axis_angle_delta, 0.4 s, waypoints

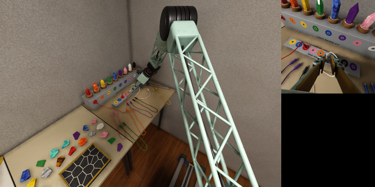R 992 245 74, 23 52 -82, 92 -40 1, 22. Base. Head -2 40. Camera 65 207 774, 77 -3 -64, -4 -100 0

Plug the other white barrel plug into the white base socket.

position: -0.1 -1.5 5.9; rotation: -0.36 0.41 -0.84 11.6
base: 0.0 0.0 0.0
